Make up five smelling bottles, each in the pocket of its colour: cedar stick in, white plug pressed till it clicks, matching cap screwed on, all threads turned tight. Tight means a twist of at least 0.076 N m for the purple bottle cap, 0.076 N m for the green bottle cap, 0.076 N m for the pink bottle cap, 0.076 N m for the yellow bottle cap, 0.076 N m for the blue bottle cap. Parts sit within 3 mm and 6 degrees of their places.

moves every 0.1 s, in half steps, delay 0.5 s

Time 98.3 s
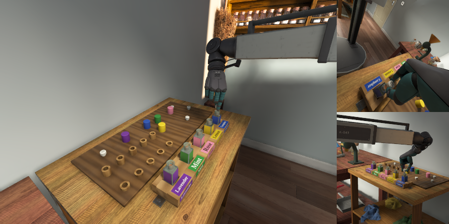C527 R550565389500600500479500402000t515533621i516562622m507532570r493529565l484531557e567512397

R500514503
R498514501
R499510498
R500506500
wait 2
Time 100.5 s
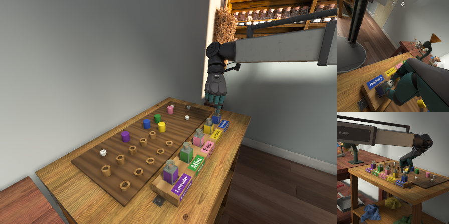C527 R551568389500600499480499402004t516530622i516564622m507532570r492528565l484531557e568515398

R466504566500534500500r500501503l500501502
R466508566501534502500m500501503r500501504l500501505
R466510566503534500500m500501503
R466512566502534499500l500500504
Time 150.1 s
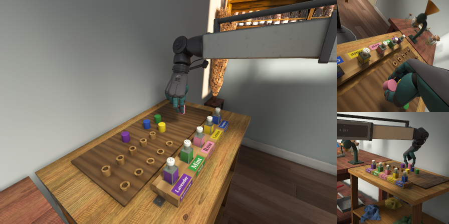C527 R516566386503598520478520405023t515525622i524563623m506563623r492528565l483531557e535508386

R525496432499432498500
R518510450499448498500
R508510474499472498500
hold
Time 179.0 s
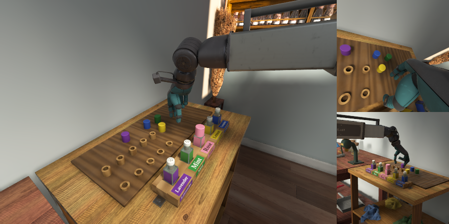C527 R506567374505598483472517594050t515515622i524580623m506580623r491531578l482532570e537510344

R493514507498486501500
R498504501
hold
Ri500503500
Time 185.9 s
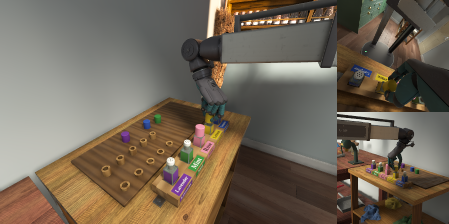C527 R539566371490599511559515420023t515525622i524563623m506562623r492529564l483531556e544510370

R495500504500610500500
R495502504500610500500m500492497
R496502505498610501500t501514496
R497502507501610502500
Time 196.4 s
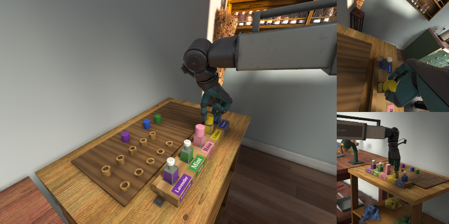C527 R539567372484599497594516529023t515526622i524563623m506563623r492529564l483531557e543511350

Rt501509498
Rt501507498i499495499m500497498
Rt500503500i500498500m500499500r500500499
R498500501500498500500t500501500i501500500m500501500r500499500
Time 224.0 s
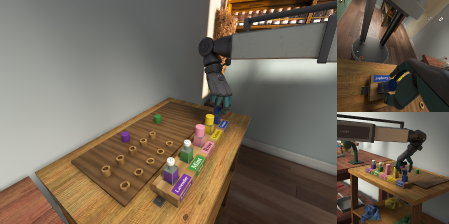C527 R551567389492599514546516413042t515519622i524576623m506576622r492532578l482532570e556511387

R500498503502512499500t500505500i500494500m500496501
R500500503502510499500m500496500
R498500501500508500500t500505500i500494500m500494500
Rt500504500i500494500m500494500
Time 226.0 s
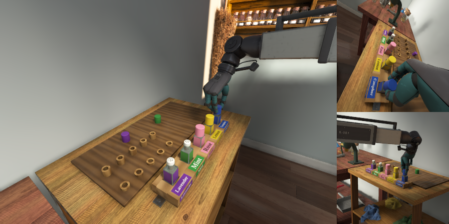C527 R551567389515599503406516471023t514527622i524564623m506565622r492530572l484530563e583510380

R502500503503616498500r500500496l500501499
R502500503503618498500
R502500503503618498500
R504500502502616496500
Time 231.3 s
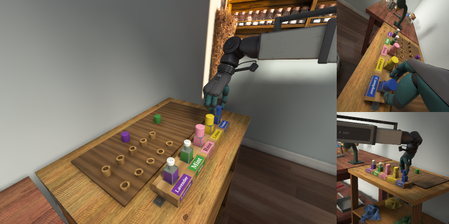C527 R551568389511599512433516427042t515519622i524576623m506576623r492531579l482532570e576511386

R501498502499396498500
R500500500499434498500
R500500500
hold
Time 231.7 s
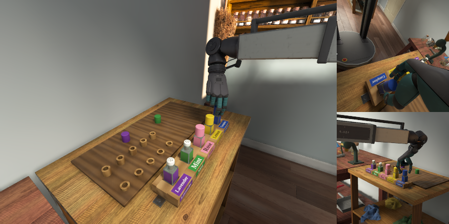C527 R551568389498599516509516402042t515519622i524576623m506576623r492531579l482532570e562511390

R501500502500500500500
hold
hold
R498500501500506500500t500502499i500499500m500499500
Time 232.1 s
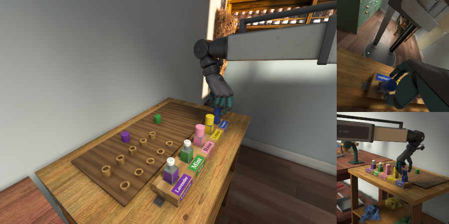C527 R551568389492599513555515418042t515519622i524576623m506576623r492531579l482532570e554511386

R497498502500510500500t500506500i500496500m500496500
R498498501500510500500t500505500
R500500500500508500500t500504500i500496500m500496500
Rt500504500i500497500m500496500
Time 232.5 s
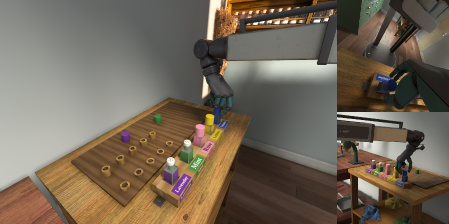C527 R551568389491599513555516418042t515519622i524576623m506576623r492531579l482532570e555511386

R498500501500506500500t500504500i500497500m500496500
R497500500500514500500t500504500i500497500m500496500
R497500500500528500500t500504500i500497500m500496500
R498500501500564500500t500499500i500497500m500496500
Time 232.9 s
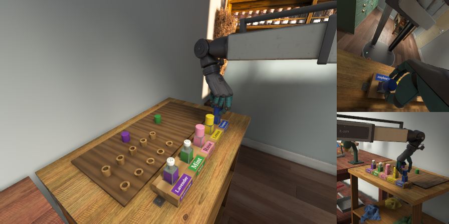C527 R551567389492599514550516415033t515524622i524573623m506572623r492531579l482532570e555511386

R498502501500598500500t500499500i500497500m501500500
R497502502500612500500i500496500m500501500
R497500502500616500500
R497500502500618500500t501505499i499500500m500497500r500500499
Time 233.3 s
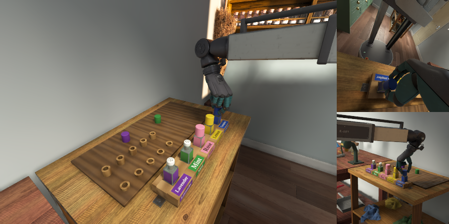C527 R551567389494599515539516409026t515528622i524569623m506567623r492531579l482532570e557511387

R497502502498618501500t501510497i499498499m500494498r500499497l501500498
R498502504501618502500t502514496i499496499m500493498r500499496l501499496
R498502504501618502500i499494499r500499496l502499496
R500500503501616502500r500499496l502499496
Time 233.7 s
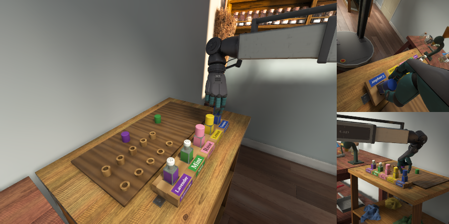C527 R551568389507599515463516409026t514526622i524566623m506567623r492531579l482532570e570511389

R501502504502616499500t501512497m500494498r500499496l502500496
R501502504502616499500r500499496l501499496
R501500504502616499500r500499496l501499496
R502502503503618498500r500499496l500499496
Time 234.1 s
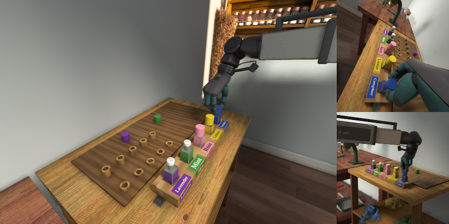C527 R550568389515599504406516471023t515528622i524567623m506566623r492530575l483531567e583511379

R502502503503618498500r500499496
R502500503503616498500r500499496l500500498
R502500503503616498500r500499496l500501498
R503500500503618498500
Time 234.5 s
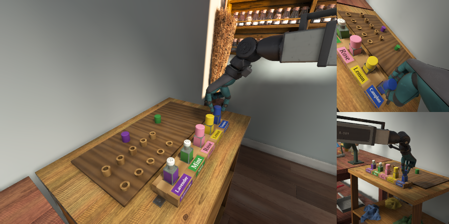C527 R551568390513599490417516554023t515528622i524567623m506566623r492529571l484530562e585510364

R503500500500618497500
R503502500500616497500t500511497r500501498
R503502500500618497500
R500502497499618496500
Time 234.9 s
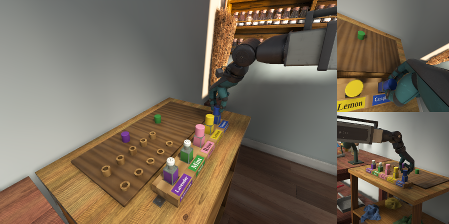C527 R551568390503599484477516596023t515528622i524567623m506566623r492528568l484530558e579510356

R500502497499618496500r499501497
R500502497498618497500
R500502497498616497500
R499502498499616498500
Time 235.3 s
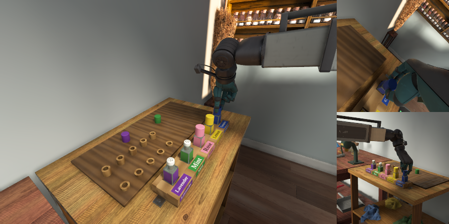C527 R551568390487599490568516571023t514528622i524567623m506566623r492528565l483531557e561511357

R497500500499610498500
R498500501497568500500
R501500502497524500500
R500500500t501510497i499496499m500495498
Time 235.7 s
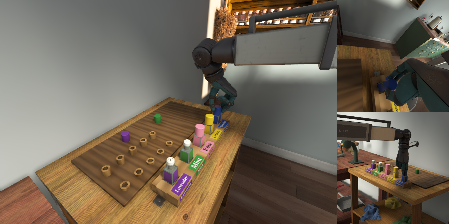C527 R551568389484599501599516503023t514528622i524566623m506566623r492529564l483531557e552511367

Rt501508498m500496499r500500499
Rt501506498i500497499m500497499
Rt500502500i500499500m500499500
R498500501500498500500t500499500i500500501m500500499r500500499l500500499
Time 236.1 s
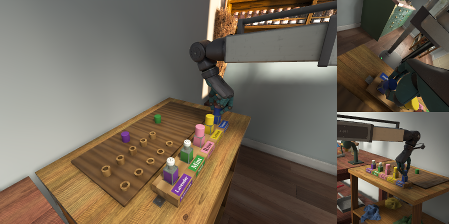C527 R551568389487599510582516444023t514528622i524566623m506566623r492529564l483531556e551512380

Ri500501500m500501500r499500500l500500499
Ri500501500r499500500l500500501
R501502502500496500500t500499500i500501500m500501500r500501500l500500501
R501502502500486500500t500497500i500503499m500503500r501500500
R501500502500452500500t500493500i500506500m500508500r500500503l500500502
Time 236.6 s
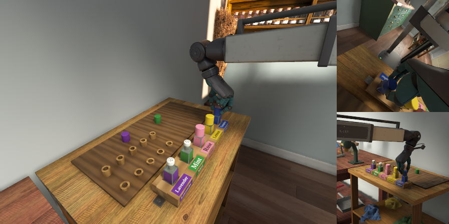C527 R551568389488599509582515444025t514527622i524567623m506566623r492529564l483531556e551512380

R502500503500418500500t501493500i500507500m500508500r499501505l500500508
R501500504500402500500r499501506l500501510
R500498503500398500500t501498500l500500506
R500498503500396500500r500501503l501500506
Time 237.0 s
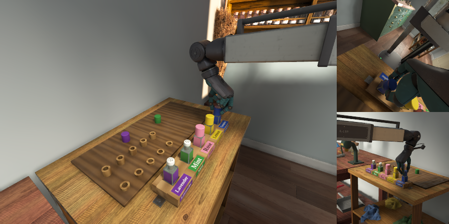C527 R551568389488599509583515446027t514526622i524568624m506567623r492529565l482531556e551512380

R501500504500396500500r500501503l500501505
R498500504501398502500r500501503l500501506
R498500504501406502500r500501503l500501502
R500500503501440502500r500500502l500501502
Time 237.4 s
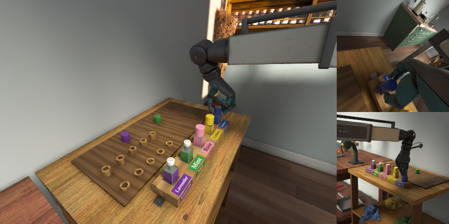C527 R551568389485599500599515504041t515519622i524575623m506576623r491530571l482531564e551512368

hold
R500502500500496500500r500500501l501501502
hold
hold
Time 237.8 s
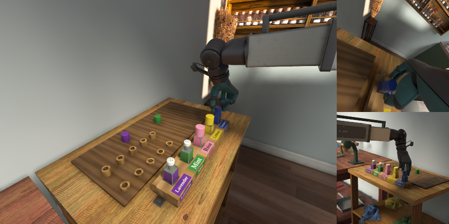C527 R551568389489599489568516571042t515519622i524576623m506576623r491531576l482531569e561511357

R501498502500506500500t500503500i500493500m500498500
R501498502502512499500t500506500i500489500m500495500
R501500502503512500500i500489500m500495500
R501502502500508500500t500505500i500490499m500495500
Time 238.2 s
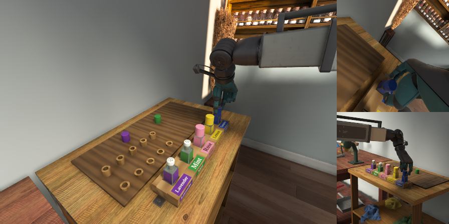C527 R551568389491599487554515582042t515519622i524576623m506576623r491532578l482532570e563511356

Rt500505500i500492499m500495500
R498500501500506500500t500500499i499498500m500495500
R498500501500516500500t500500499m500495500
R500500500500524500500m500495500
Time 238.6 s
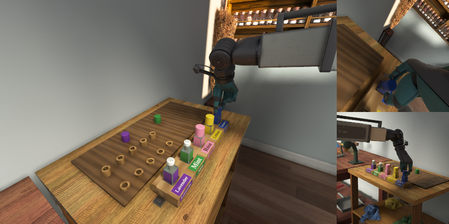C527 R551568390491599489559514580033t515522622i524568624m506573623r492532578l482532570e562511356

R500500500500536500500m500495500
R500502500500546500500m500495500
R500502500499542498500t501503500i500498500m500499500
R500500500499534498500t501510498i499495499m500497498r500499498l500500499
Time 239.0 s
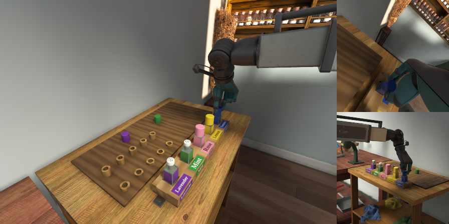C527 R551568390490599489563515576027t515523622i524563623m506567623r492532578l482532570e561511357

R500500500498530501500t502518496i499492498m499494497r500499496l501499496
R498500501498528501500t503520494i499490497m499490495
R498500501500528500500m499490496r500499496l502499496
R500500500500530500500i498489497m500489496r500499496l502500496
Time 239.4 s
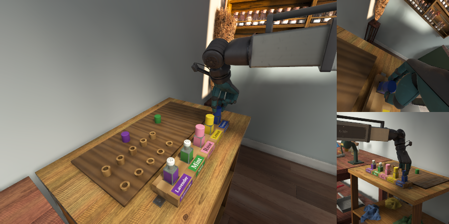C527 R552568389487599493582515555026t514522622i524563623m507563623r492532578l482532570e556511360

R500500500499528498500m500490496r500499496l502500496
R498500501499528498500r500499496l501499496
R498500501500530500500t505518495r500499496l500499496
R500500500500530500500
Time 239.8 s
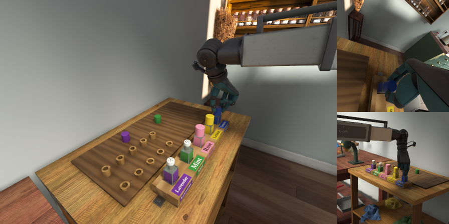C527 R552568389485599495591515538023t513525622i524563623m506563623r492531575l482532567e554511363

R500500500498528501500r500499496l500500497
R498500501498526501500r500499496
R498500501500520500500
R498500501500514500500t508519495m499489496r500500496l501501499
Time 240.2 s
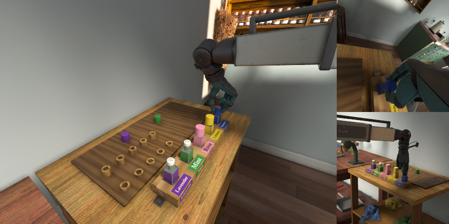C527 R552568389485599499598515514023t513525622i524562623m507563623r492530571l484531562e551512368

R498500501500512500500
R497500500500510500500
R500500500500496500500t510518494m499488495r500500497
hold
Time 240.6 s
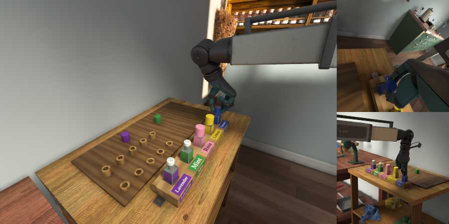C527 R552568389485599502599515494022t511525622i524562623m507563623r492528567l483530558e551512371

hold
hold
Rt511519494i498489497
Rt507511497i499494498m499493497r500500499
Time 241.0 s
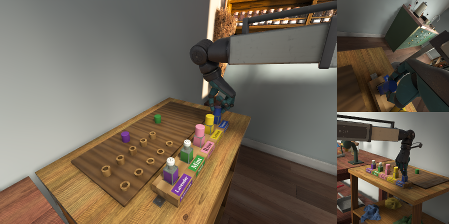C527 R552568389485599503598515488022t511526622i524562623m507563623r492529565l483531557e550512372

Rt501502500i500499500m500499500r500500499l500500501
R500500503500500500500t500499500i500501500m500501500r499500500l500499500
Rr499500500l501500500
Rt500499500i499501500m500501500r500500499l501500500
Ri499501500m500501500r501500500
Rt500496500i500504500m500504500
Rt502494500i500511500m500512499r499501505l500500502
Rt503491500i500513500m500513499r499501505l499500508
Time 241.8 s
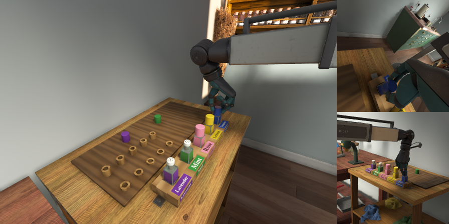C527 R552568389485599503598515491025t511524622i525563623m506564623r492528564l483531556e550512371

R498498501500496500500t503493500i499512500m500511500l500499509
R498476501498478501500t502496500r499502508l499501509
R495452504498458501500t501500500
R471452508500440503500r499502506l500501504
R442468515500430503500l500501502
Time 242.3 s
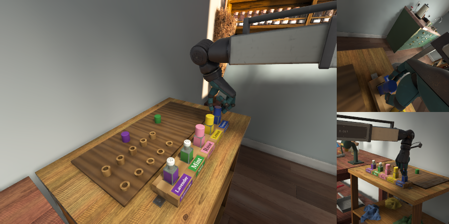C527 R552568389485599503598515491041t513518622i524573623m506575623r492529568l483531559e550512371

R422486519500426500500l500501502
R418500520500424500500l500501503
R416510521500424503500
R416516521500424503500
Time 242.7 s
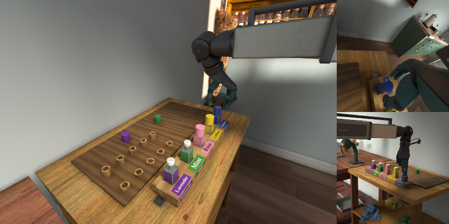C527 R550561390484599498598516513050t515515622i524579623m506580623r491531576l482531567e551507369

R418518520500424503500
R418518520498426504500
R418520520498426504500
R415520519500424503500
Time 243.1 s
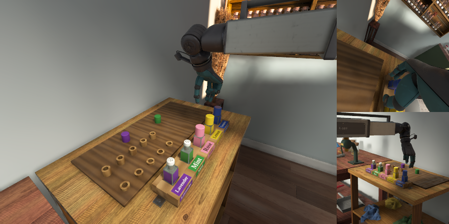C527 R532559394488599488571517568050t515515622i523579623m506580623r491532579l482532570e541504364

R417522518500424503500
R418524520498424504500
R421530517498424504500
R426538517500426503500
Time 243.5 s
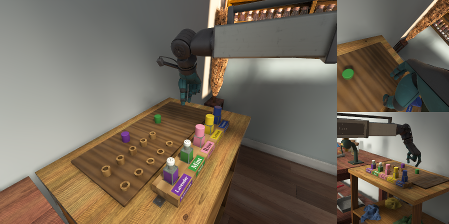C527 R514563397496598482523518596050t515515622i523579623m506580623r491532579l482532570e534507365

R445546513500438503500
R466548507498452504500
R485532503500472503500
hold
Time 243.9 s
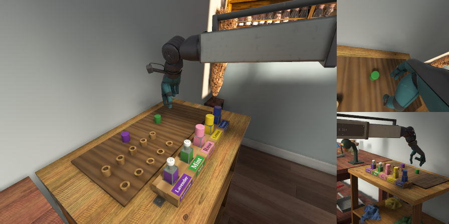C527 R499567401505598482474519595050t515515622i523579623m506580623r491532579l482532570e529510370

R500502500
R500500500498500501500
hold
R500500503
